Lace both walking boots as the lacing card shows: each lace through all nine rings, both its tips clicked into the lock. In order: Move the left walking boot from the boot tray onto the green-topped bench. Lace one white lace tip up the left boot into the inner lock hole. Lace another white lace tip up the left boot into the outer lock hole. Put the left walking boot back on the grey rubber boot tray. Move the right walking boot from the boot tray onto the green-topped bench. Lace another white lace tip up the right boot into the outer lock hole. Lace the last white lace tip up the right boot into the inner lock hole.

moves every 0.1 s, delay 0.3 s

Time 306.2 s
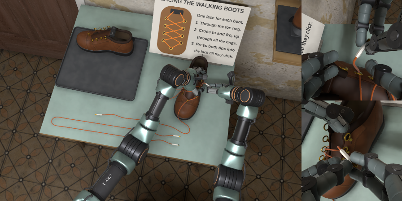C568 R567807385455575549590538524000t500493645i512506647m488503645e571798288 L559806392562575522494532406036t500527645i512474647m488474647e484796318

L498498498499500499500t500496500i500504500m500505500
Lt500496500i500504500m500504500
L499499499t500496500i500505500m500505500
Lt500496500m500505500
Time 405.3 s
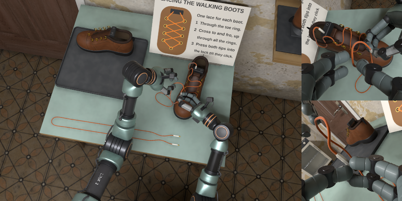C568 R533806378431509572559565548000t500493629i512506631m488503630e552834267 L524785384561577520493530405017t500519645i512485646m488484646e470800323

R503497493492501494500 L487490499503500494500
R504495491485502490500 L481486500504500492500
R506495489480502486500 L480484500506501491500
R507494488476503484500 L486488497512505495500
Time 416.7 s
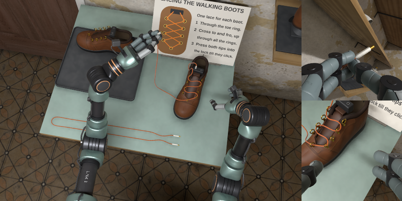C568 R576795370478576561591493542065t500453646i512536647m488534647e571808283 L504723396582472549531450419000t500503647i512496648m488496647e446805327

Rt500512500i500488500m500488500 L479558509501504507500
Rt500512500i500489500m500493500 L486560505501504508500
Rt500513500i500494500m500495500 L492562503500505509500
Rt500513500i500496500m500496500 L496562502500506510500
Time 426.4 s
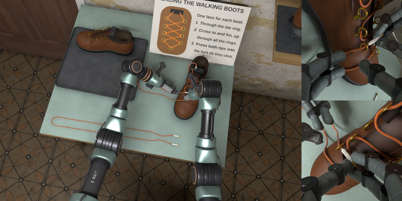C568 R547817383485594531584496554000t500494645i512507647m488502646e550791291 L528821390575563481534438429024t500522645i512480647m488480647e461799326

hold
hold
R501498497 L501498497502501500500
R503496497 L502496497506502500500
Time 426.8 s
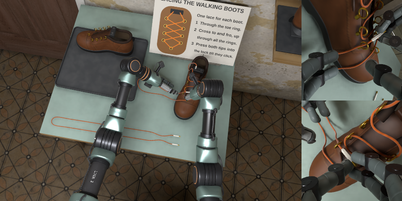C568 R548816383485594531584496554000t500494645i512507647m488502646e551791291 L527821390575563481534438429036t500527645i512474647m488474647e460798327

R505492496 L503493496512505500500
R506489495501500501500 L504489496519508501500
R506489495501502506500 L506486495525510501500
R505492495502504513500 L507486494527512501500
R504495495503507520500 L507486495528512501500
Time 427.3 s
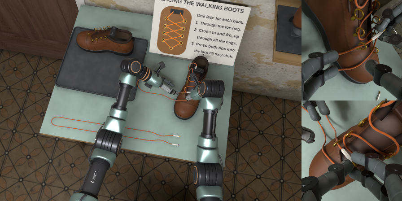C568 R549814383485594531584496554000t500494645i512507647m488502646e552791291 L528819390574565484530447421036t500527645i512474647m488474647e461802325

R503499495504509526500 L507485496529513501500
R502501495504510528500 L507485495529513501500
R501502496504510527500 L507486495528512501500
R500502496504508523500 L508489495524510501500
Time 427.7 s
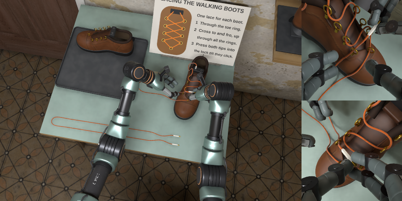C568 R550812381472589535587508549000t500494645i512507647m488502646e556795290 L530814389573568497518477404036t500527645i512474647m488474647e463807322

R499501497503506517500 L509493496519508501500
R499500498502503510500 L511498497512505500500
R500500499 L512503497506503500500
L514506498
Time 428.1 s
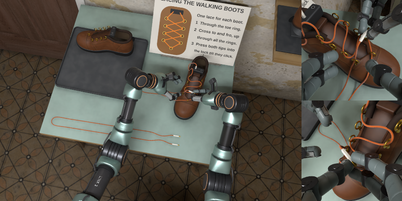C568 R550812380448571547585537539000t500494645i512507647m488502646e563808285 L533809388574566511501515401036t500527645i512474647m488474647e465813318

R500500499500500500500 L513506498
L510505498
L506503498
hold
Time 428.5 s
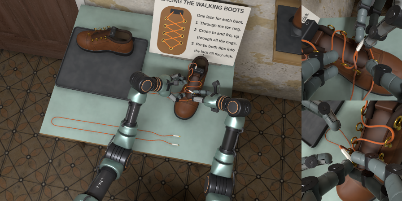C568 R550812380443565550582543537000t500494645i512507647m488502646e564811283 L539811387575565515496527404036t500527645i512474647m488474647e470815315

hold
L500499499
hold
Lt500496500i500504500m500504500
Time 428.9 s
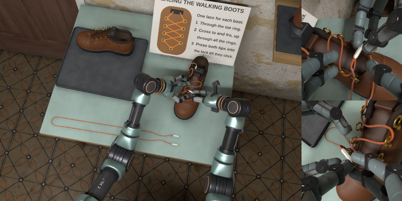C568 R550813380443565550582543537000t500494645i512507647m488502646e564811283 L541812386575565515496527404036t500527645i512474647m488474647e471815315

Lt500489500i500511500m500511500
Lt500497499i500503499m500502499
Lt500498500i500502500m500502500
L500499499t500500501i500501500m500501500
Lt500496500i500504500m500504500
Lt500498500i500503500m500502500
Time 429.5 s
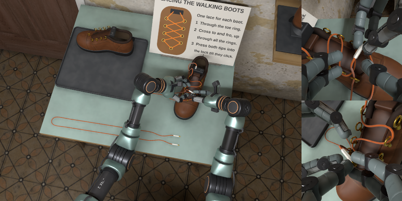C568 R550813380443565550582543537000t500494645i512507647m488502646e564811283 L541812386575565515496527404023t500520645i512481647m488480646e471815315

Lt500495500i500505500m500504500
Lt500495500i500505500m500504500
Li500505500m500504500
Lt500495500i500505500m500504500
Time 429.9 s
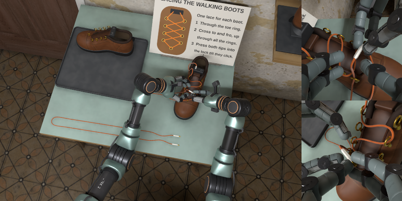C568 R550813380443565550582543537000t500494645i512507647m488502646e564811283 L541812386575565515496527404020t500519645i512483646m488482646e471815315

Lt500495500i500505500m500504500
Lt500495500i500505500m500504500
Lt500495500i500505500m500505500
Lt500495500i500505500m500505500
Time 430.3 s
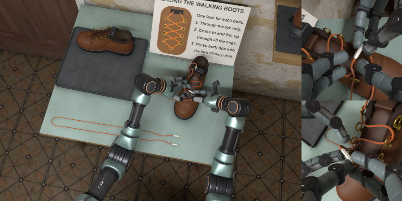C568 R550813380443565550582543537000t500494645i512507647m488502646e564811283 L541812386575565515496527404008t500513645i512488647m488486646e471815315

Lt500495500i500505500m500505500
Rt500506498i500494498m500497499 Lt500495500i500506500m500505500
Rt500502499i500498499m500499499 Lt500494499i500506499m500505500
Rt500499500i500501500m500501500 Lt500494499i500502499m500506500
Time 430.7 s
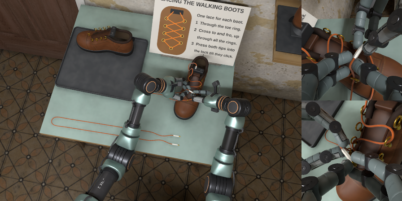C568 R550813380443565550582543537000t500494645i512507647m488502646e564811283 L541812386575565515496527404000t500508646i512493647m488492647e471815315

Rt500498500i500502500m500502500 Lt500498498m500507499
Rt500497500i500503500m500504500 Lt500493497i500507497m500504498
Rt500496500i500504500m500505500 Lt500492497i500509497m500505497
Rt500495500m500507501 Lt500492497m500504497
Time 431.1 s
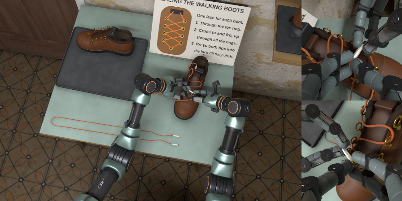C568 R550813380443565550582543537000t500493645i512509647m488503646e564811283 L541812386575565515496527404000t500506647i512494648m488494648e471815315

Rt500496500i500502499m500506501 Lm500504498
Rt500498500 Li500507497
hold
Rm500501500
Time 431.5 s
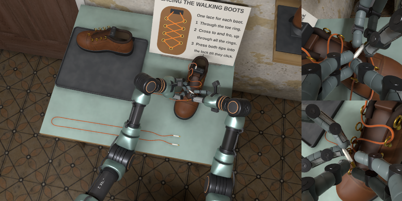C568 R550813380443565550582543537006t500488646i512513647m488509646e564811283 L541812386575565515496527404000t500506647i512494648m488495647e471815315

R502498497m500501500 Li500508497
R505497496 L500499499500499501500
R510498495502498500500 L500498498498495503500
R514500495505496499500i500499500 L501497498495491505500t500492497m500505498
R520507498511491498500 L501496498492485509500
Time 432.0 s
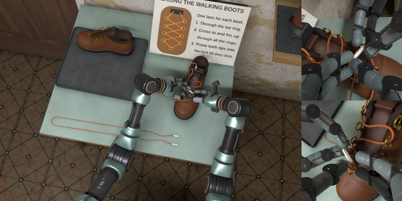C568 R551812380443565550582543537009t500487646i512513646m488512647e565811283 L541812386575565515496527404000t500506647i512495648m488495647e471815315

R523512503517487497500 L500495498489480512500
R526515507521485496500 L501494498488478513500t500492496
R525515508521486495500 L501495498487476514500
R518511506516490496500 L501496498487476514500t500491496i500509496
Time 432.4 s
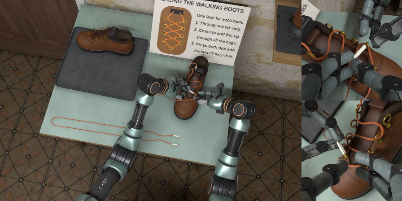C568 R557814379440561551579537549009t500487646i512512646m488512647e571813280 L541811386565573520509519402000t500506647i512494648m488495647e476811314

R511506503510494498500 L501495498487477514500m500506497
R504501500505498499500 L501498500489481512500t500490495i500510496
L502503501492485509500
L503508503496491505500m500506497
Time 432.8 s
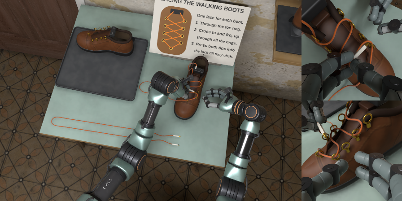C568 R566819381435553554571518568009t500487646i512512646m488512647e576812278 L541811386544587524535508407000t500506647i512495648m488495647e483803313

L504510503498496503500t500490495
L503508502
R499499499 L503504501
L501501500501500499500
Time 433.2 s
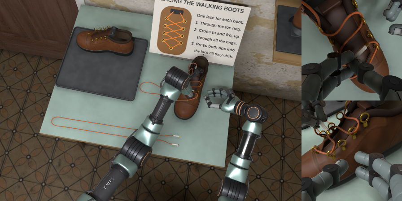C568 R567820382434551556570514570009t500487646i512512646m488512647e577813278 L542813387526594521555504416000t500505646i512495648m488496647e487791315

L500499499
hold
hold
hold
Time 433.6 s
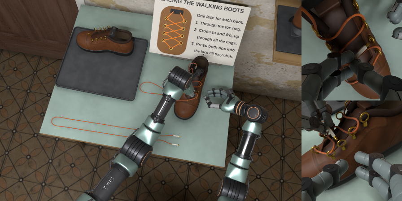C568 R567820382434551556570514570009t500487646i512512646m488512647e577813278 L544815388525595521555504417000t500505646i512495648m488496646e487790315

hold
R498498499 L498499499
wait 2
R499499499 L499500499
hold
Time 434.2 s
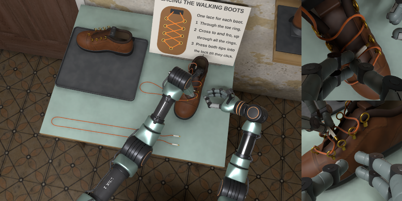C568 R567820382434551556570514570009t500487646i512512646m488512647e577813278 L544815388525594521555504417000t500505646i512495648m488496646e487791315

hold
R497500500500500501500 L499499499500499500500
R494500501
R492501502500501502500 L501499498499498500500
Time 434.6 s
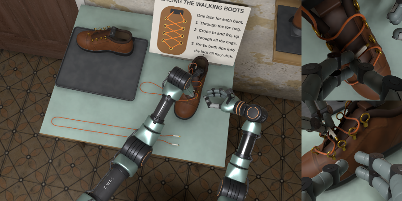C568 R567820382434551556570514570009t500487646i512512646m488512647e577813278 L544815388525594521555504417000t500505646i512495648m488496646e487791315

R492501502 L502500498499497499500
L504500498
R498499500 L506502498
L508502498
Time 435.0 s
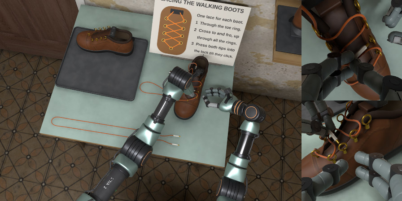C568 R565821383434550556570516569009t500487646i512512646m488512647e576813278 L544815388525595521557503418000t500505646i512495648m488496646e487790315

R498499500 L509503498
R496500501 L509503498
R493501502 L509503498
R492502503 L507502498
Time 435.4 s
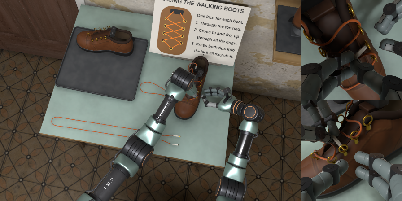C568 R564821383434550556571516569009t500487646i512512646m488512647e575813278 L547816387525595521558503418000t500505646i512495648m488496646e488789315

R492502503 L505501498
L502500498
R497500500
hold
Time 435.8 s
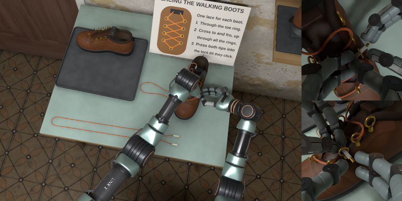C568 R562822385434550556571516569009t500487646i512512646m488512647e574813279 L551818387525595521558503418000t500505646i512495648m488496646e489786314

L499500499
hold
R499499499
hold
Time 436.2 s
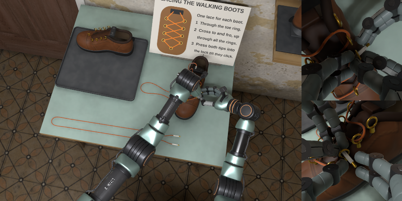C568 R561822385434550556571516569008t500487645i512512646m488512647e573812279 L552818387525594521558503418000t500505646i512495648m488496646e489785314

R499499499501500501500
R499499499502500502500
R499499499502500502500
R499499499502500502500
hold
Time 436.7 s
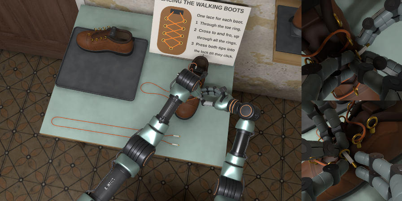C568 R561822385433549556570516569008t500487645i512512646m488512647e574813279 L552818387525594521558503418000t500505646i512495648m488496646e489785314

hold
Li500509496
Rt500504500i500495500m500495500
hold
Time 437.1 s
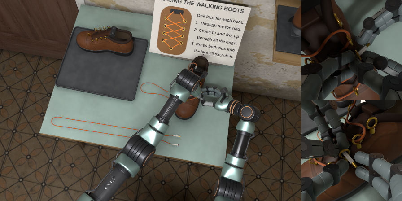C568 R561822385432546558570516570008t500487645i512512646m488512647e574814279 L552818387525594521558503418000t500505646i512496648m488496646e489785314

Rt500505500i500495500m500495500
Rt500505500i500495500m500495500
Rt500499500i500499500m500495500
Rt500499500m500495500
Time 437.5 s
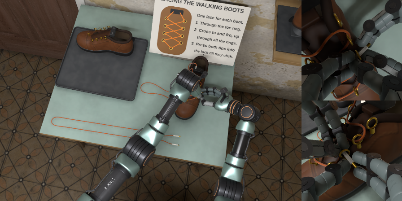C568 R561822385432546558570516570000t500491645i512508647m488508647e574814279 L552818387525594521558503418000t500505646i512496648m488496646e489785314

Rt500504498i500496498m500499499
Rt500508497i500494498m500498498
Rt500510496i500493497m500497497
Rt500508497m500497498 Lt500492496i500508496m500505498
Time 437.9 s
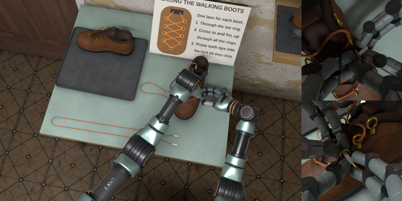C568 R561822385432546558570516570000t500490646i512508647m488503647e574814279 L552818387525594521558503418000t500505646i512496648m488496646e489785314

Ri500493497 Lt500497498i500502498m500500499
Lt500504499i500496498m500495500
Lt500506500i500494499m500494501
Lt500507500i500494500m500494501
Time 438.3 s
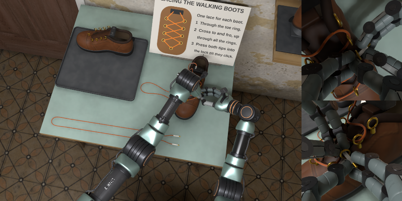C568 R561822385432546557570516570000t500493645i512507647m488502645e574814279 L552818387525594521558503418000t500505646i512496648m488496646e489785314

Li500494501m500495501
Lt500505500m500498500
Lt500504501
R500499500 Li500501500m500501500
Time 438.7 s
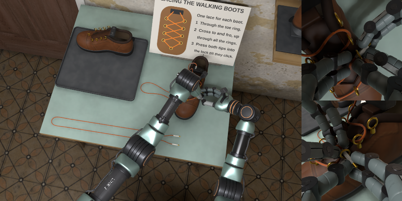C568 R561822385432546557570516570000t500493645i512507647m488502645e574814279 L551818387525594521558503418002t500510645i512491646m488490647e489785314

R501500499
R502500499
R502501499
Lt500503502
hold
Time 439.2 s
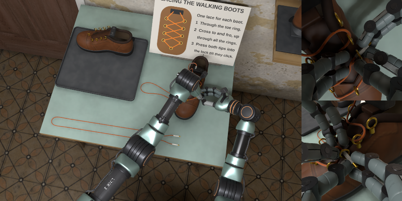C568 R561822385432546558570516570000t500493645i512507647m488503645e574814278 L551818387525595521558503418005t500511645i512490647m488490647e489785314

hold
R500499498 Lt500502501
hold
R500499499
hold
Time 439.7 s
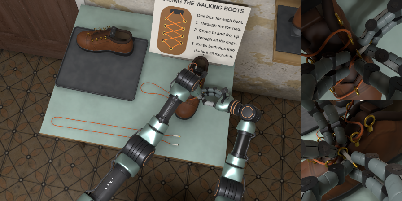C568 R562823385432546558570516570000t500493645i512507647m488503645e574814278 L551818387525594521558503418005t500512646i512490647m488490647e489785314

R501499499
R503500499
R507501499
R510500500 Lt500502501
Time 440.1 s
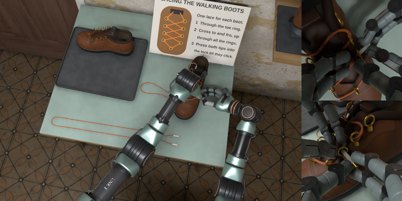C568 R562823385432546558570516570000t500493645i512507647m488503645e574814278 L551818387525594521558503418004t500511646i512490647m488490647e489785314

R510500500
R506499500
R502499499
hold
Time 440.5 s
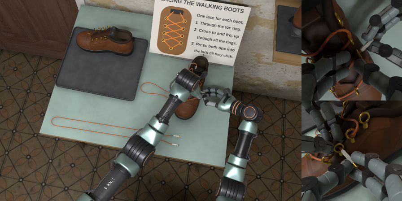C568 R564823385432546557570516570000t500493645i512507647m488503645e576812278 L551818387525594521558503418004t500511646i512490647m488490647e489785314

R500499499
Lt500502501
hold
hold
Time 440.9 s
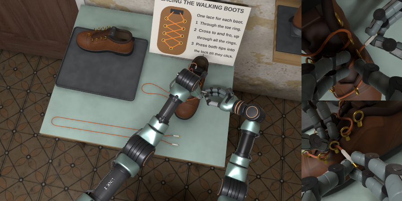C568 R566823385432546557570516570000t500493645i512507647m488503645e577812279 L551818387525594521558503418004t500511646i512490647m488490647e489785314

R501498498 L498497498
R503496498 L497494497
R506494498 L494488496
R508491497498501500500 L492484495501501500500t500503500i500496500m500496500
R505487495494504500500 L491484496503505498500t500511499i500488500m500488500
R501483494490508499500 L493486497506510496500t500514499i500485500m500485500
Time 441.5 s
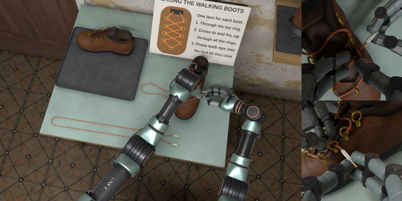C568 R567823385432546558570516570000t500493645i512507647m488503645e577811279 L551817386525594521558502418006t500513646i512490647m488490647e489786314

R494481492484513499500 L495489499511516493500i500488500m500488500
R491480492480516499500 L498492500514521491500
R490482492479517499500 L499494501515523490500
R491485494481515499500 L499493502516524490500
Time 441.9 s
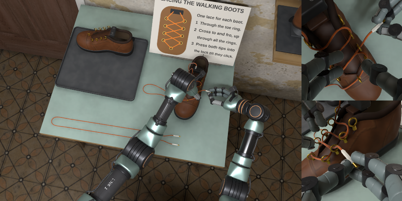C568 R569817383439554557577525558000t500493645i512507647m488503645e577811279 L548810386534591525547507412031t500525646i512477647m488477647e488794313

R494490496487510500500 L499494502516524490500
R497494497492506500500 L501494501516523490500
L503496501514520491500
L505498501511517493500
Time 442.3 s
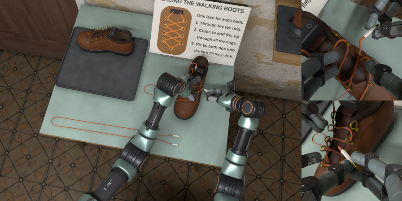C568 R566811381450568553586538533000t500493645i512507647m488503645e572807282 L549807387556578528517522404036t500527646i512474647m488474647e484805312

L508502500507511495500
L511505499503505497500
L513507498501502499500
L512506498
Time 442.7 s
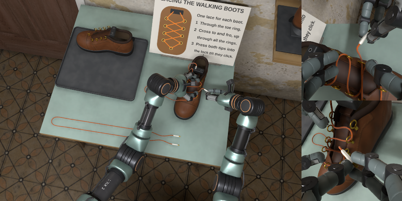C568 R566811380451570552587539530000t500493645i512507647m488503645e572807283 L551806387570567524497537407036t500527645i512474647m488474647e479809313

L509504499
L506503499
hold
hold
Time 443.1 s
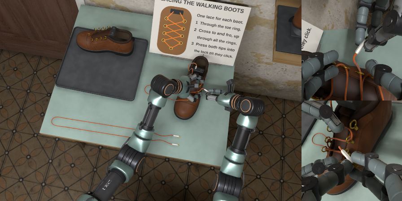C568 R566811380451570552587539530000t500493645i512507647m488503645e572807283 L556809387572566523496537407036t500527645i512474647m488474647e481809312

hold
Lt500496500i500504500m500505500
L499499499499500499500t500489500i500511500m500511500
L499499499498500498500t500497499i500503499m500503499
L499499499498499498500t500498500i500502500m500503500
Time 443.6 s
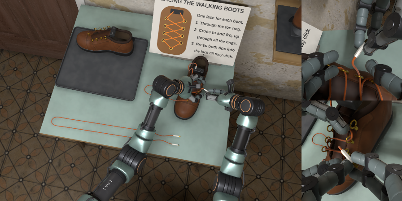C568 R566811380451570552587539530000t500493645i512507647m488503645e572807283 L557810387571566523496537407035t500527645i512475647m488475647e482809311

Lt500499500i500501500m500501500
L500499499499500499500t500495499i500504499m500505499
Lt500497500i500503500m500503500
Rt500506497i500492496 Lt500496500i500504500m500505500
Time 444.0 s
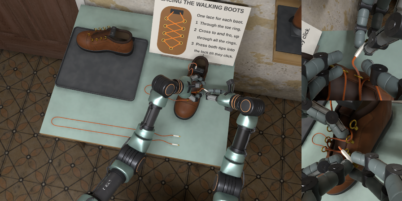C568 R566811380451570552587539530000t500493645i512507647m488503645e572807283 L557810387573565522497535406024t500522645i512480646m488480647e481809312

Lt500497501i500504501
Lt500496500i500504500m500505500
Lt500496500i500505500m500505500
Lt500495500i500505500m500505500
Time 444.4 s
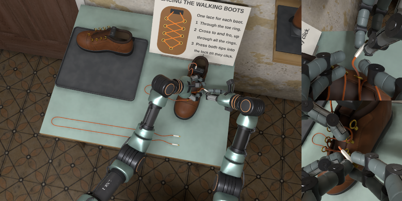C568 R566811380451570552587539530000t500493645i512507647m488503645e572807283 L557810387573565522497534406014t500516645i512485647m488486647e481809312

Lt500496500i500505500m500505500
Lt500495500i500505500m500505500
Lt500495500i500505500m500505500
Rt500504498i500494498 Lt500495500i500505500m500505500
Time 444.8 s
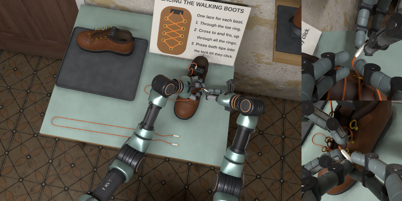C568 R566811380451570552587539530000t500493645i512507646m488503645e572807283 L557810387573565522497534406005t500512645i512489647m488491647e481809312

Rt500501500i500498500m500499500 Lt500495500i500505500m500506500
Rt500499500i500501500m500501500 Lt500494499i500506499
Rt500498500i500502500m500502500 Lt500495499i500506499
Rt500497500i500503499m500504500 Lt500494497i500506497m500505497
